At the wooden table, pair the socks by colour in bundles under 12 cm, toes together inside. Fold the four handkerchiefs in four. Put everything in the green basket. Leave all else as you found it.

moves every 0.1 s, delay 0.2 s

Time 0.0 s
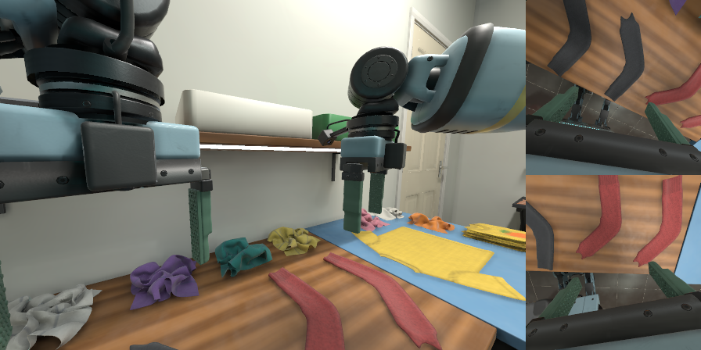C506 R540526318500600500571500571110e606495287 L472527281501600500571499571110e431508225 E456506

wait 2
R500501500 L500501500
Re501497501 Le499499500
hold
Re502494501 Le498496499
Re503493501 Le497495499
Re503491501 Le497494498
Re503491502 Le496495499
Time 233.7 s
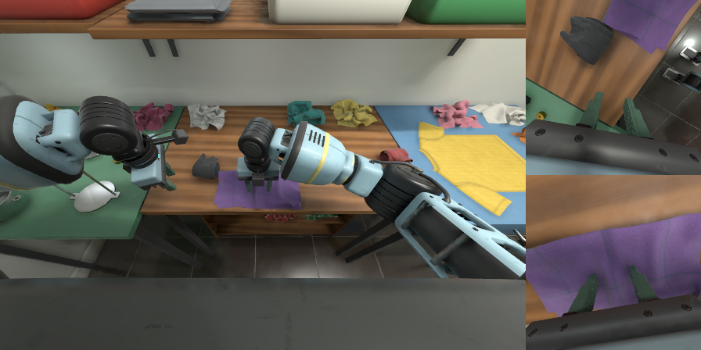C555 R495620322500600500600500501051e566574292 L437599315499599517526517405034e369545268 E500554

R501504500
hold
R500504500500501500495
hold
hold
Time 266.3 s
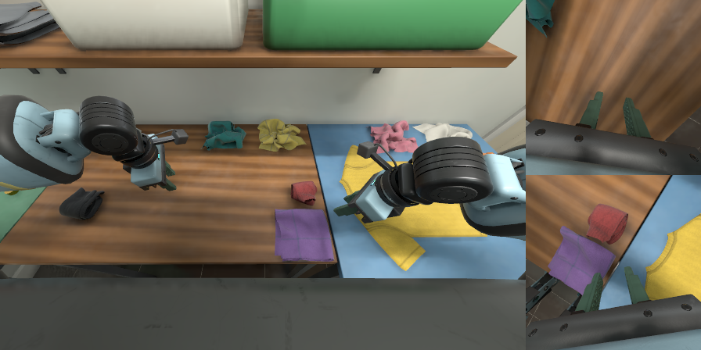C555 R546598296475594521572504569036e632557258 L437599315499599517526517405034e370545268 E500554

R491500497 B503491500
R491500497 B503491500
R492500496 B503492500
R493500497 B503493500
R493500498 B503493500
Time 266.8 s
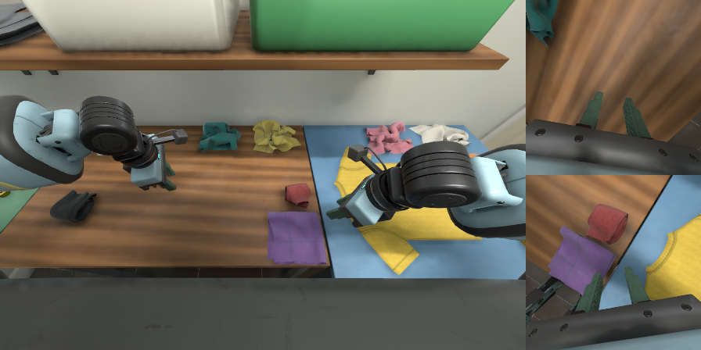C555 R541598294475594521572504569036e629559262 L437599315499599517526517405034e370545268 E500554

R494500497e497499505 B503494500
R495500497 B502495500
R495500498 B502495500
R496500499 B502496500
R497500499 B501497500
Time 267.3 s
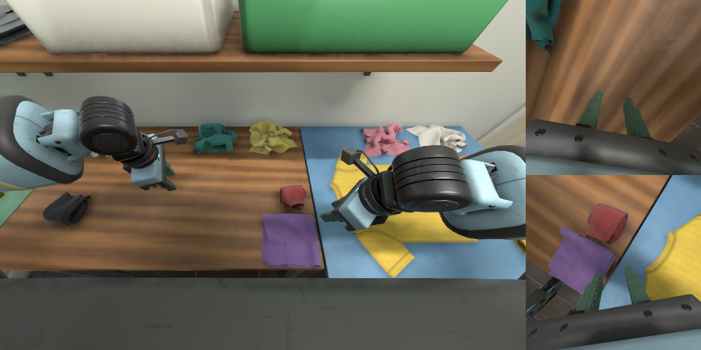C555 R538598292475594521572504569036e626559265 L437599315499599517527517405034e369545268 E500554

B501498500
R498499499 B501498500
hold
hold
hold
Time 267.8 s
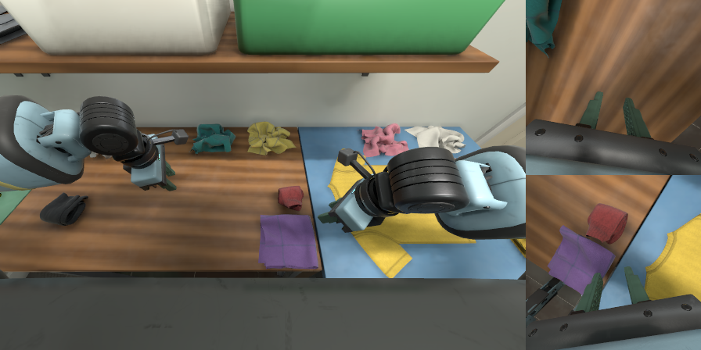C555 R537598292475594521572504569036e625560266 L437599315499599517526517405034e369545268 E500554

hold
hold
hold
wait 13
R500501506502497498500 L504501503501501500500
R501502513503494496496 L509503506503503500497
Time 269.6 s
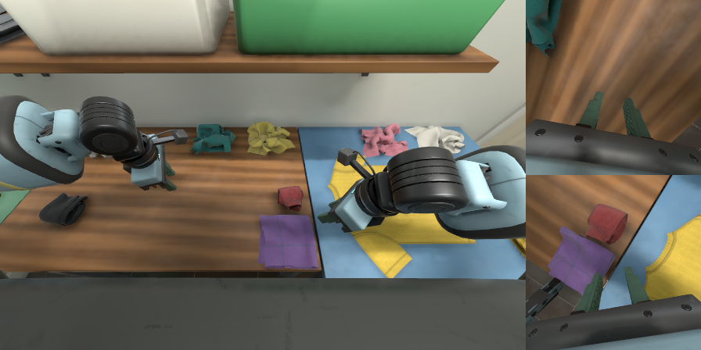C555 R537598292475594521572504569036e625560266 L437599315499599517526517405034e369545268 E500554

R501503520505491495500 L514505510504504500500
R500504524506489494500 L517506513505505500497
R500505528507488493497 L520507515506505500500
R501505530508487492495 L521507516506506500497
R500505532507487492500 L522507517506506500500
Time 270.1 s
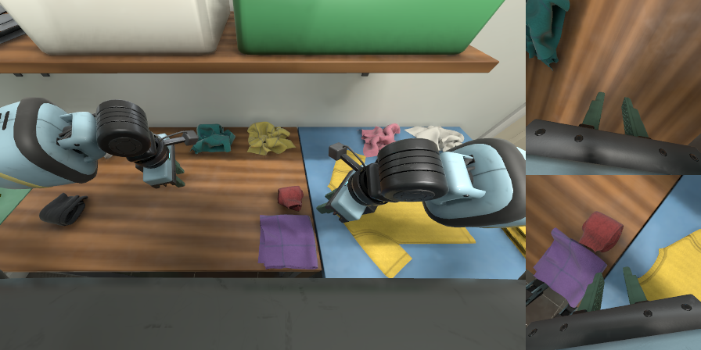C555 R537600301480595525561492579029e622560270 L443601320501597524520523405030e374547274 E500554

R500505531507488493497 L522506517506505500500
R500505531507488493500 L521506517505505500500
R499505530506489493497 L521506517504506500495
R499505531505490493500e489496512 L521506518504506500500e517502513
R499506531504490493497e489495512 L521506518504505500497e518501513
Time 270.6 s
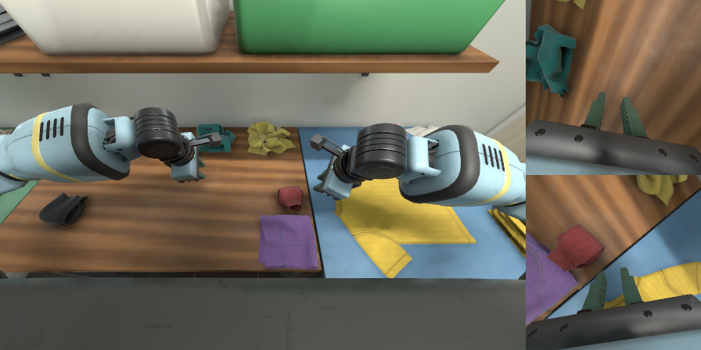C555 R537603319486593534538474589021e616560276 L455605329504594533510533406022e383551281 E500554

R499506531504490493500 L522506519503505500500
R498506530503491494496 L521506519502504500496
R497506531503492494500 L521506519502504501500
R496506530503492494497 L520506519502505501497
R495507530502492494500 L520506519502505502500
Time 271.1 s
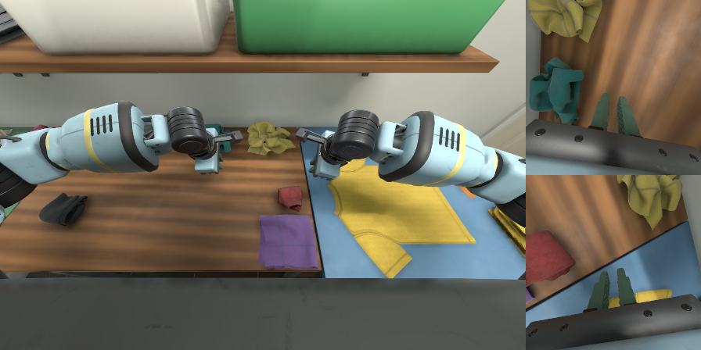C555 R536606336491592538518464592014e609559282 L467608340507592538501538407015e394552289 E500554

R493507530502493494497 L520505520502504503497
R491507530502493494500 L520505521502503503500
R491507530502493494500 L520505522502503503500
R490507530502494495500 L520505522502504504500
R489507530502494495493e475497512 L520505522501504504492
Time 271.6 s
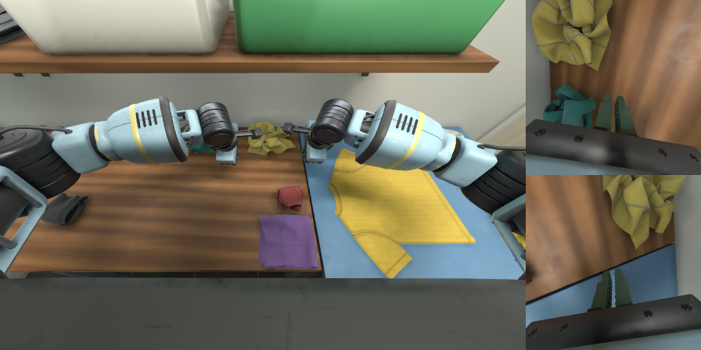C555 R532610353496592540500460592007e598559289 L479611351505591540492540409008e408554295 E500554

R490507527502495496500e475496511 L518504520501503504500
R491506523502496497500 L515503517502502504500
R492505518501497497500 L511502513501502503500
R495504512500498498500 L507503509500501502500
R497501506 L504501505
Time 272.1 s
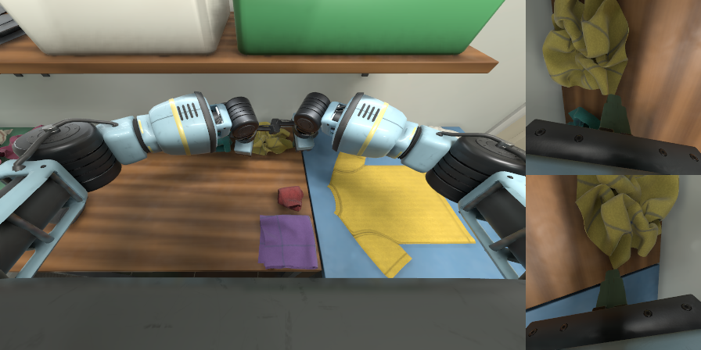C555 R527614367499591542488458590000e585558295 L488614362501591542484542411000e423554298 E500554

hold
hold
hold
R500500500
hold
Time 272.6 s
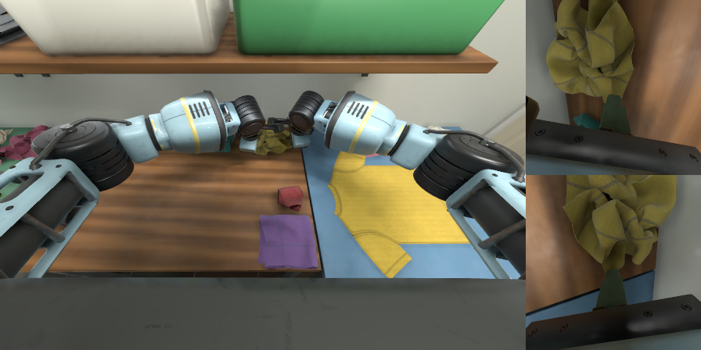C555 R526614370500591542486458590000e583558295 L490614363500591542483541411000e425554299 E500554

R500501501 L500502499
R499503501 L499505496
R498506502 L499508494
R498507503 L499509495501501500500
R499507504 L500507499
R500506504 L500505504500500500500
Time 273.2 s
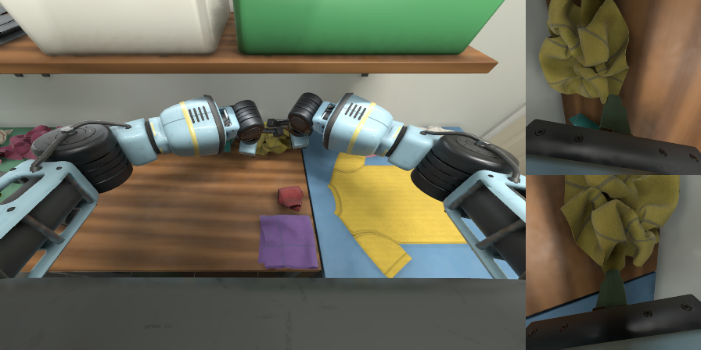C555 R525617371500591542486458590000e581559295 L490618361500591542482542411000e424556298 E500554

R500505504 L500503507
R500503503 L500501508
L500500506
hold
R500500500
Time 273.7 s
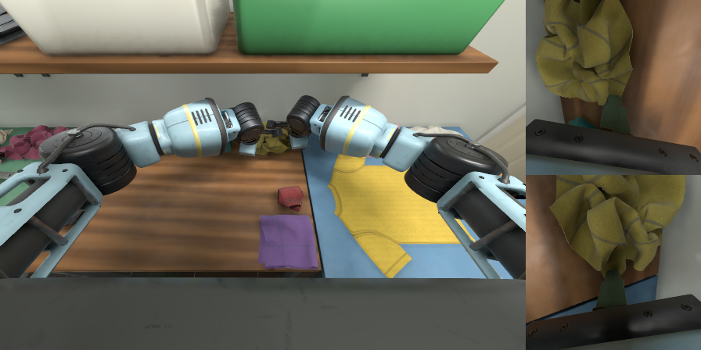C555 R525619372500591542486458590000e580560295 L489619364500591542482542411000e426557298 E500554

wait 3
R500501500 L500501500
R500502500 L500502500
hold
R500501500 L500501500
R500501500 L500501500
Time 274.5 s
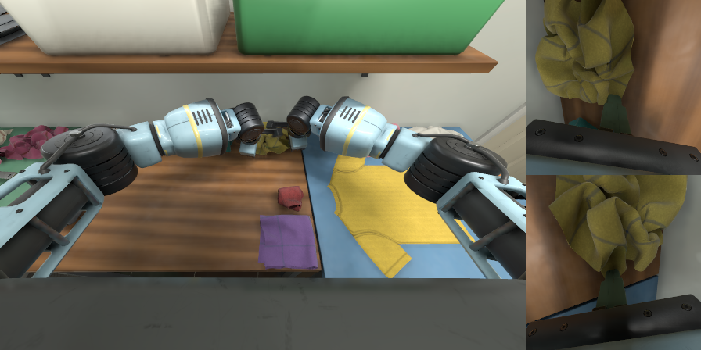C555 R525619372500591542486458590000e580561295 L489619364500591542482542411000e426557298 E500554

L500502500
R500502500 L500502500
L500502500
hold
R500501499
R500502497 L499502498
R500502494 L498502495
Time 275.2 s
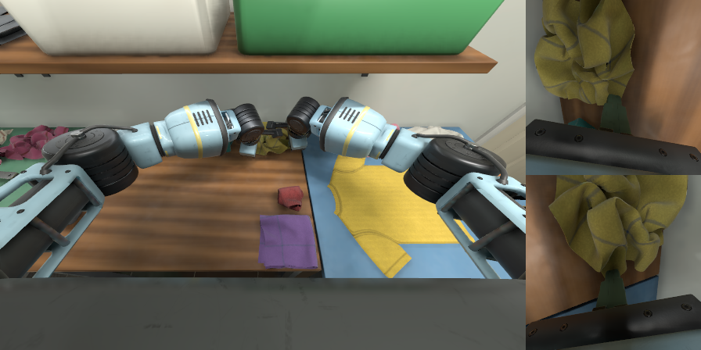C555 R525620372500591542486458590000e580561295 L489620365500590543482542411000e426557298 E500554

R500501490 L497501493
R500502488 L496502491
R501502487 L497502491
R500502487 L497502491
R501502488 L496502491
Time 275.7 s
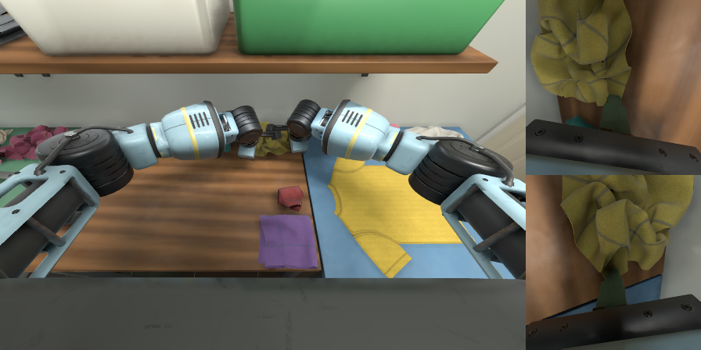C555 R525620368500591542486458590000e584561294 L488620361500590543482542411000e423558298 E500554

R501502488 L496502491
R500501487 L496501491
R500501487 L496502491
R500501487 L496502491
R500501487 L496501491
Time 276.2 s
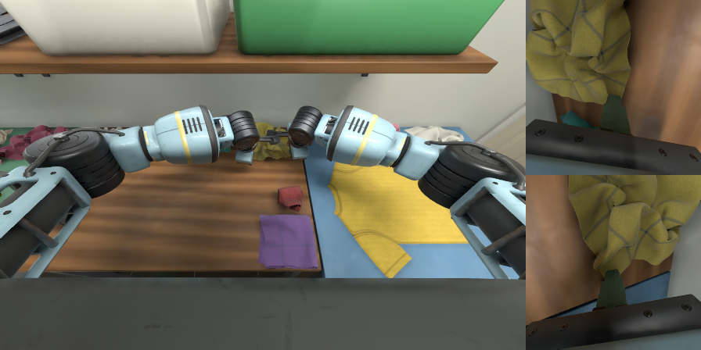C555 R525620361500591542486458590000e588562293 L487620357500590543482542411000e418558297 E500554

R500501488 L496501491
R500501488 L497502491
R500501488 L497502491
R500501489 L497501492
R500501492 L497501494
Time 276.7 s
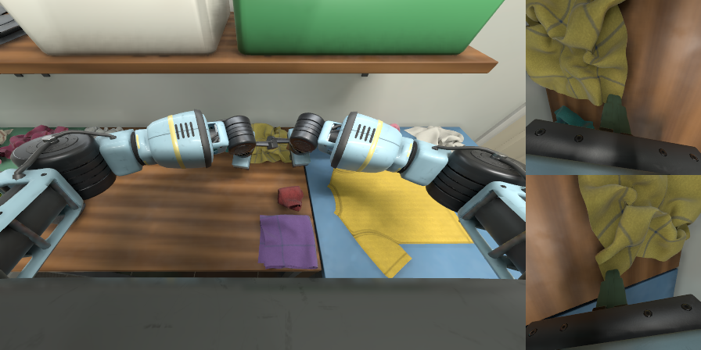C555 R525619354500591542486458590000e591563291 L485620352500590543482542411000e415558296 E500554

R501501496 L498502497
hold
hold
hold
R500498501 L500498500
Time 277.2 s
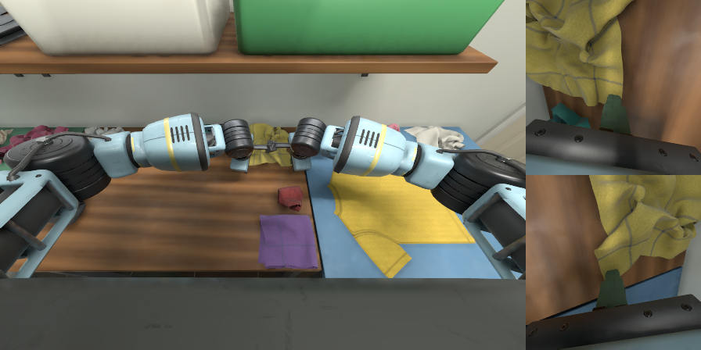C555 R525620351500591542486458590000e592563290 L484620350500590543482542411000e413558296 E500554

R500495501500500500510 L500496500499500500510
R500494501499500500507 L500495500499500500507
R500496500497500500508 L500496500497499500511
R499499500492500500500 L500497500492499500500
R500500500488500500509 L499499500487498499515
R500500499484499500500 L499500500484498499500
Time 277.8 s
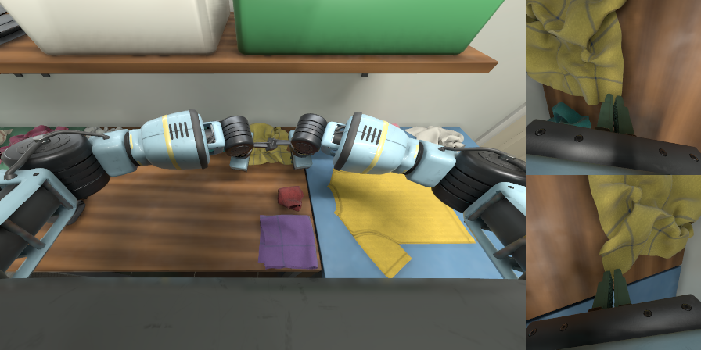C555 R525618351500592539486462591012e591562291 L484618349500592539483538409012e414557296 E500554

R500500498483499500508 L499500499483498499507
R500500498484500500500 L500500499484498499500
R500500498486500500504 L499500499486498500505
R500501499490500500500 L500501499490498500500
R500502499495500500500 L500501500495499500500
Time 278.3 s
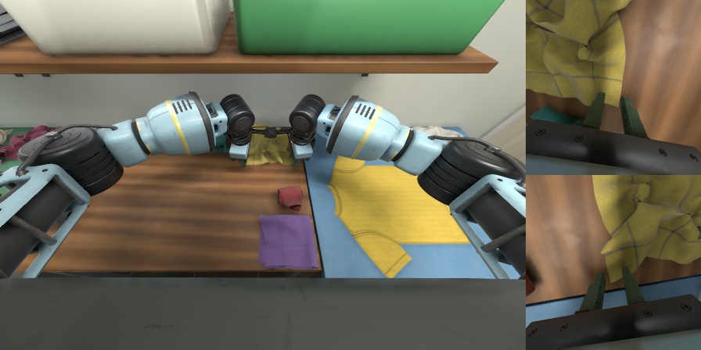C555 R525618350500599510486490598033e583560294 L483618349500599510487510401033e422557298 E500554

R500503499 L499503500
R501504500 L500504500500500500500
L500504500
R500502500
hold
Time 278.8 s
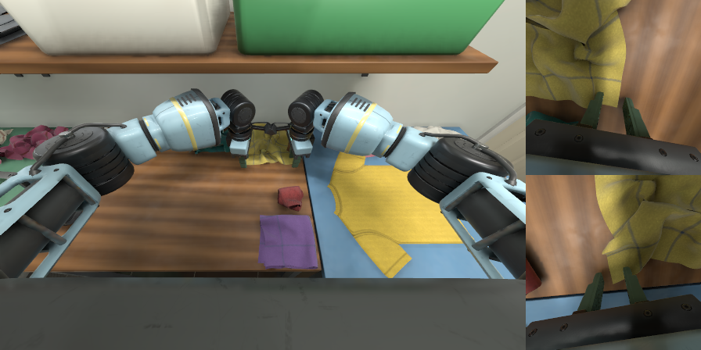C555 R525619350499600504485496599033e581561295 L483619349500600503488503401033e424557298 E500554

hold
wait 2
R499500501
R498500502
R498501503 L500501500
R498501503
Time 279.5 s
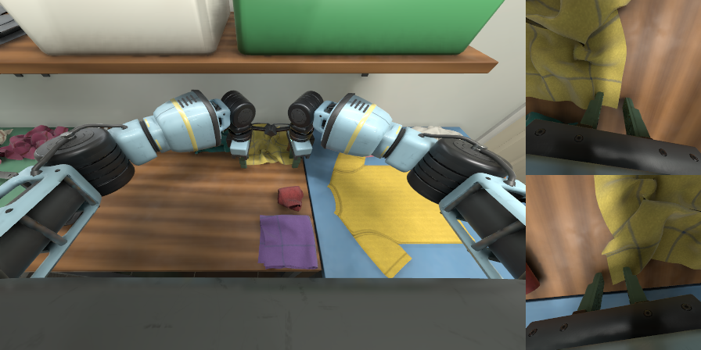C555 R525619350499600504485496599033e581561295 L483619349500600503488503401033e424557298 E500554

R499501502499500500500
R499500500
hold
hold
hold
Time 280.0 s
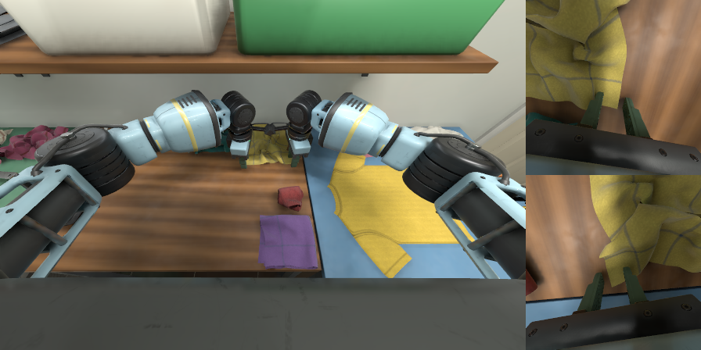C555 R524620351499600503485497599033e579561295 L483620349500600503488503401033e424558298 E500554

hold
L500501501
R500502500 L500502501
R500503501 L500503500
R500503500 L500503499
R500503500 L500503500
R500503500 L500503500
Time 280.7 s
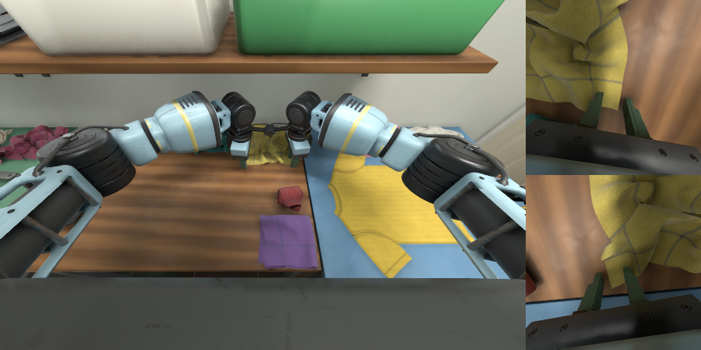C555 R524621351499600503485497599033e579561295 L483621349500600503488503401033e424558298 E500554

L500503500
L500504500
R500504500
hold
R500503501500500500495 L500503501500500500495
R500503502 L500503502
R500503504501500499491 L500503503501500500495
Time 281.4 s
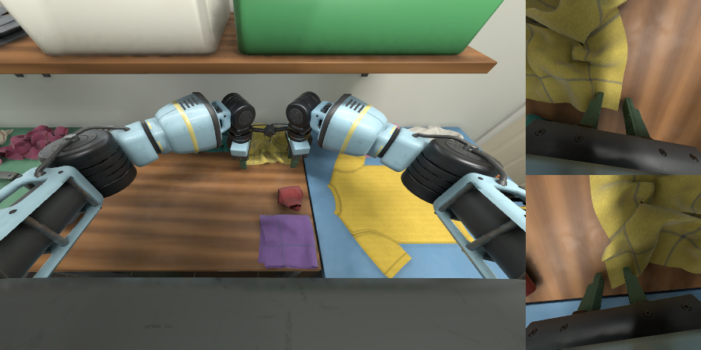C555 R524621351499600502485497599032e579561296 L483621349500600503488503401028e424558298 E500554

R500503504 L500503504
R500503504500500500494 L500503504500500500494
R500503504 L500503505
R500503503500500500495 L500503504500500500496
R499503503 L500503503
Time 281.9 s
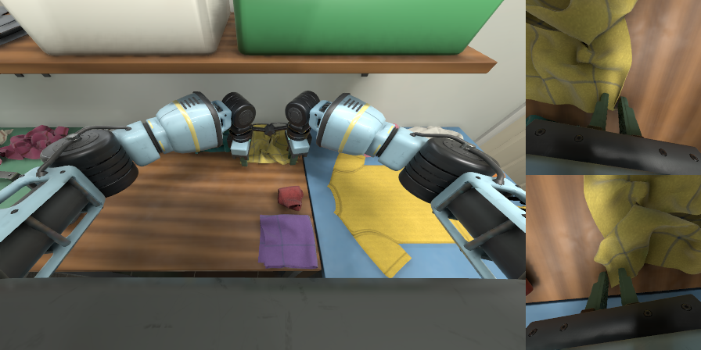C555 R524621353500600503485497599018e578561296 L484621351500600504488504401017e425558298 E500554

R499503503 L500503502
R500503502
R500503501500500500494 L499503501499500500494
R500503500500500500494 L499503501499500500494
L500503501500500500500
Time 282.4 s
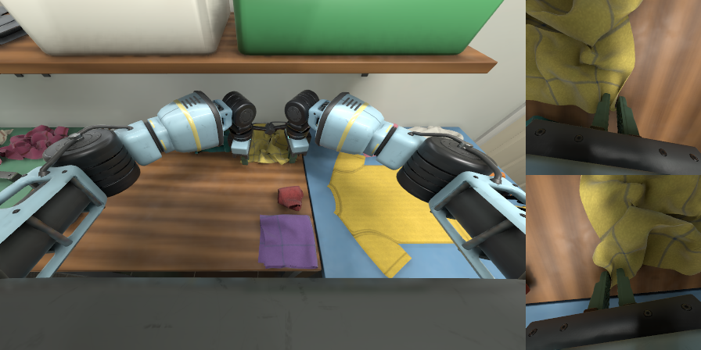C555 R524621354500600504485496599006e577561296 L484621352501600504488504401006e426558298 E500554

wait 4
R501504500
hold
hold
R500503500
hold
hold
R501504500
hold
hold
R500503500
hold
hold
R501504500
hold
R500503500
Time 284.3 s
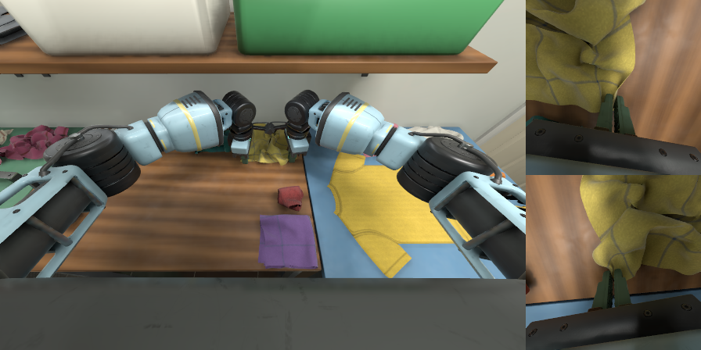C555 R524621354500600504485496599006e577561296 L484621352501600504488504401005e426558298 E500554

hold
L499504500
R501504500
L500503500
hold
R500503500
hold
hold
hold
hold
R501504500
hold
hold
R500503500 L499504500
hold
hold
L500503500
R501504500
hold
hold
R500503500
hold
L499504500
hold
L500503500
R501504500
hold
hold
R500503500
hold
L499504500
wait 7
R501501498500504501500 L500501499501497500500
R501499496502507502500 L499499499502494499500
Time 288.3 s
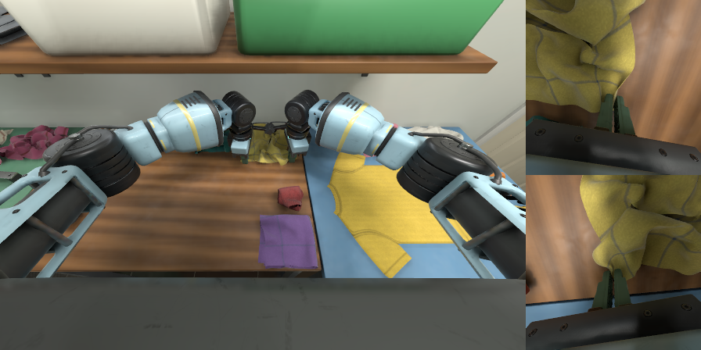C555 R524621354500600504485496599006e577561296 L484621352501600504488504401005e426558298 E500554

R500495494505509502495 L499495498504493498495
R500491492507510502500 L499490496507492497500
R500487490508507503500 L500486493509494497500
R500486489510504504500 L499485492511497497500
R501484487513502504500 L499483490513498497500
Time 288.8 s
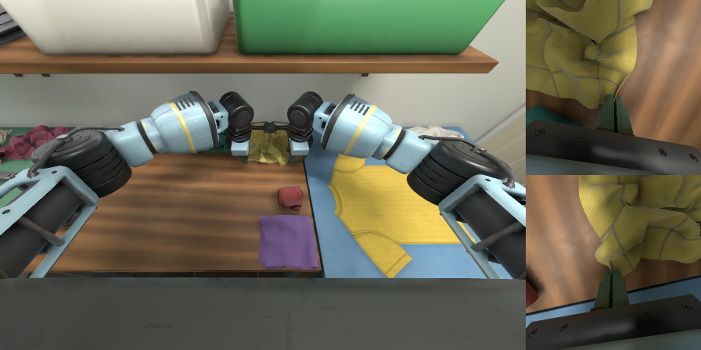C555 R524618350497599512499488599002e585562293 L483618350503599513500513401002e418558297 E500554

R501483486515501504500 L498482487515499496500
R500482486516501503500 L498481485516499497500
R500481487516501502500 L498481485515499497500
R499480488514501502500 L498480487514499498500
R500479488513501501500 L498480488513499499500
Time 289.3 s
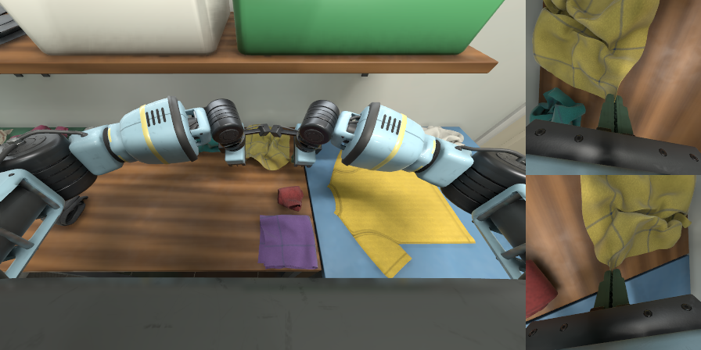C555 R524608343492592539504462592002e599562288 L482608343508592539504539408002e405556293 E500554

R500479489512501500500 L498480489512499500500e491492498
R500479490511501500500e508494498 L498479490511499501500
R500478490510501500500e506493499 L498478490510499501500
R500477491510501500500e503492500 L497477490510499500500
R499477491511501500500 L497478490511499500500
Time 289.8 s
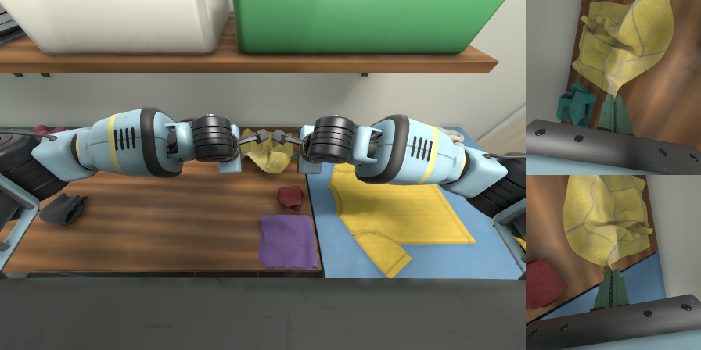C555 R524596337491580559507441580002e604559286 L481596337509580559506559420002e400552292 E500554

R499477490511501500500 L497478491511499500500
R499478490510501500500 L496478491510498501500
R497478491510501500500 L495477491510498501500
R496480492509501500500 L495480492509499500500
R496482493508501499500 L495483493508499500500
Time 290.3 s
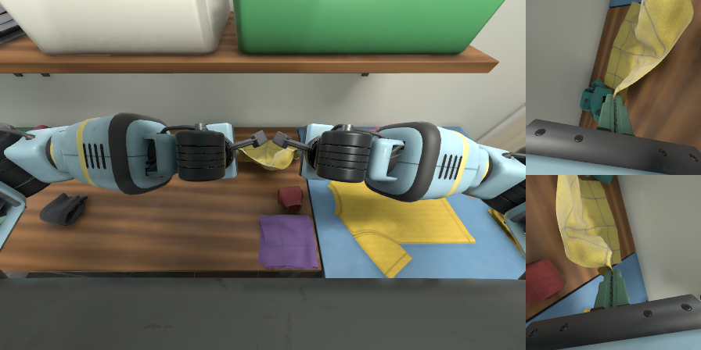C555 R524584331493567574508426567002e604556286 L479584332507567574508574433002e398549291 E500554

R497487495506501499500 L496487495506500500500
R498491497504500500500 L498491497504500500500
L499496499
R500499500
L500500500
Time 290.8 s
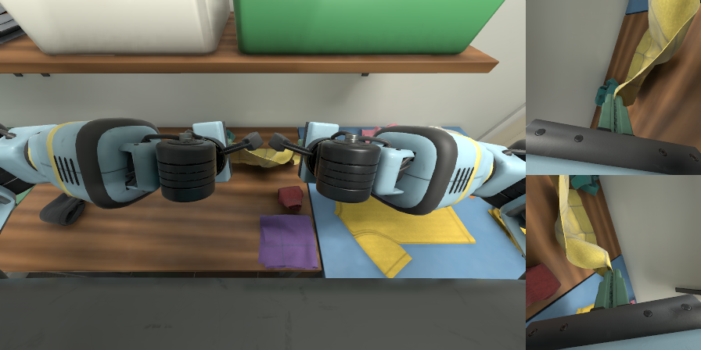C555 R522576328494558581509419558002e602555288 L477576329506558582509581442002e396547291 E500554

hold
hold
R500500500
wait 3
B499504500
B498510500
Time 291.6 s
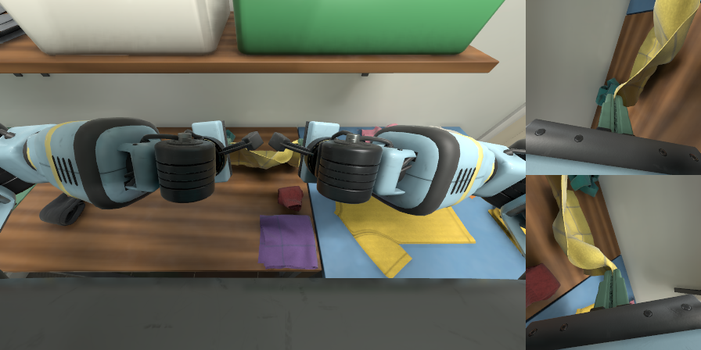C555 R522576329494558581509419558002e602555288 L477576329506558582509581442002e396547291 E500554

B498517500
B497523500
B496528500
B495531500
B495533500
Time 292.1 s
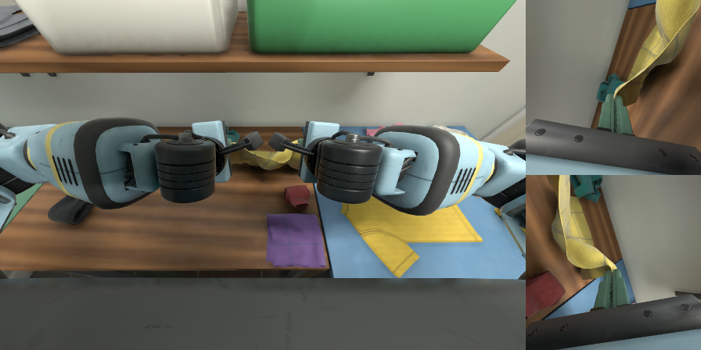C555 R522576328493558581509419558002e600555287 L477576329506558581509581442002e395547290 E500554

B495533500
B495531500
B495529500
B496525500
B497520500
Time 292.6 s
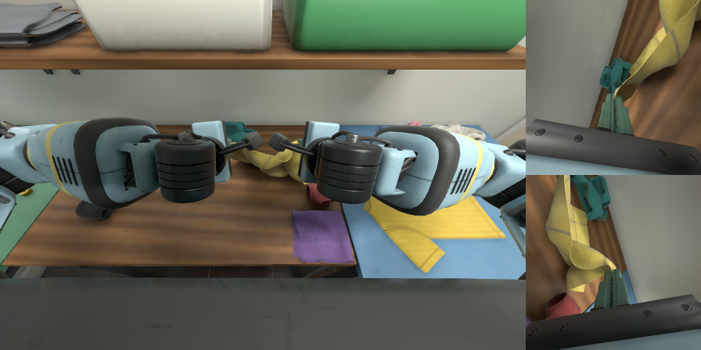C555 R522576328494558581509419558002e601555287 L477576329506558581509581442002e395547290 E500554

B498513500
B499506500
B494502500
B482503500
B467507501
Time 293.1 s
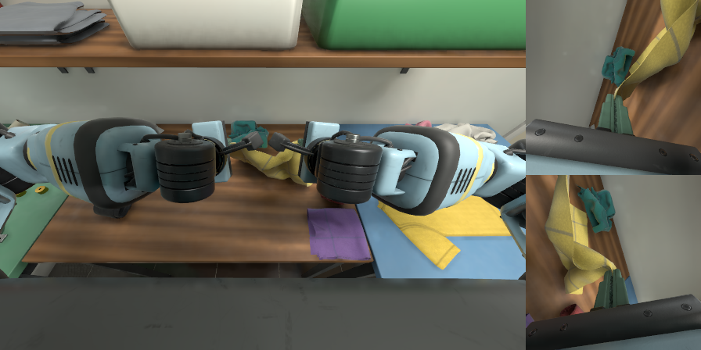C555 R522576328494558581509419558002e602555287 L477576329506558581509581442002e397547290 E500554

B455511501
B448513501
B448512501
B454510501
B466508501
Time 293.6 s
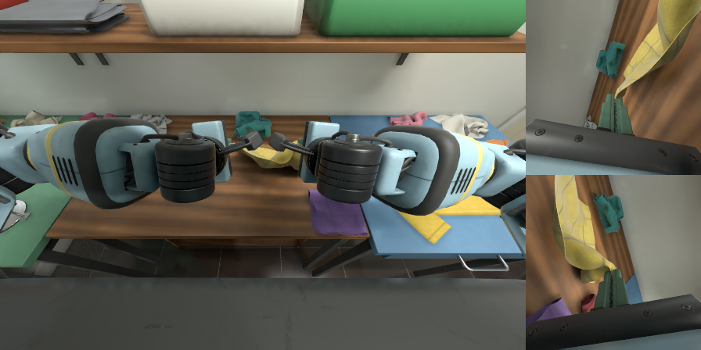C555 R522576329494558581509419558002e602555285 L477576329506558582509581442002e396547288 E500554

B481505500
hold
hold
hold
hold
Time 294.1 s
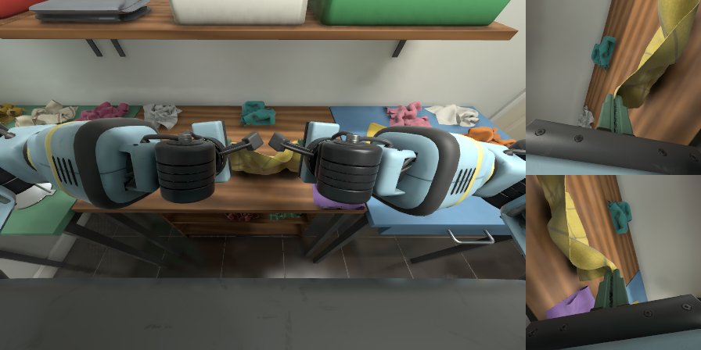C555 R522576329494558581509419558002e602555288 L477576329506557582509581442002e397547291 E500554

hold
hold
hold
hold
hold
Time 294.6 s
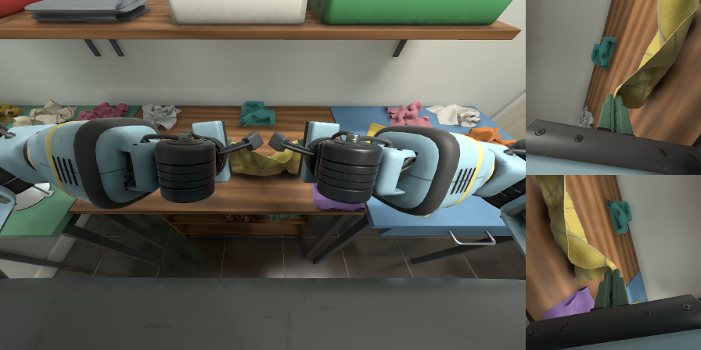C555 R522576329494558581509419558002e602555288 L477576329506558581509581442002e396547291 E500554

R500496499499500500500 L499495499499500500500
R500491499498500500500 L498491499498500500500
R501485498497500500500 L497486498496501500500
R502482497495500500500 L497482497495501500500
R502480496494500500500 L496480496494501500500
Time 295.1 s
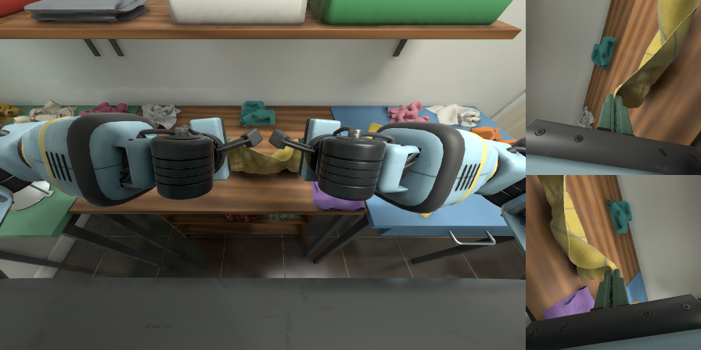C555 R522573328494559580509420560002e602553288 L476573328506560580509580440002e395545290 E500554

R502479495494500500500 L495479495494500500500
R502479494494499500500 L495479495494500500500
R503479494493499500500e502481501 L495479494493501500500
R505479493493500500500e503476500 L495479493493501500500
R505480492493500500500e506472498 L495479492493501500500
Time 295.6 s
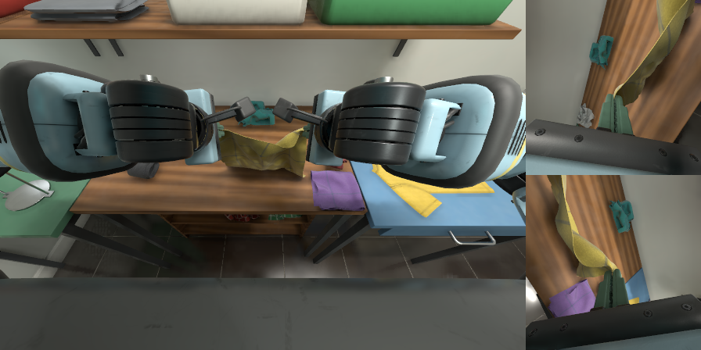C555 R524562325493568573508428569002e602544289 L474562326507568573507572431002e393537289 E500554

R505482492493499500500e506472496 L495482492493501500500
R505485493493499500500e506476495 L495485492494500500500
R504489494495500500500e505483496 L497489494495500500500
R503492496497500500500e502491498 L498492496497500500500
R501496498 L499496498498500500500
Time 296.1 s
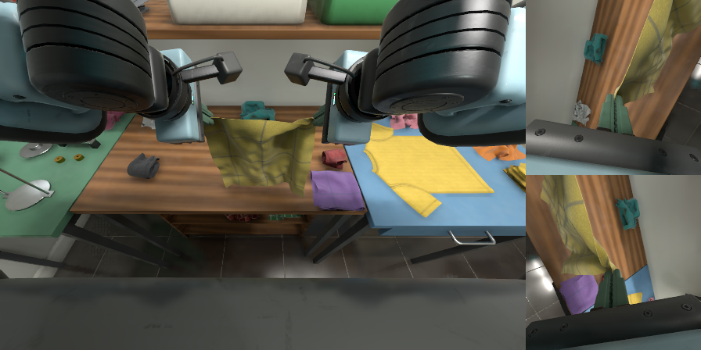C555 R526552321492577563507437577002e605532288 L471552321508577563506563423002e392531289 E500554

R500499499499500500500
R500500500
hold
hold
hold
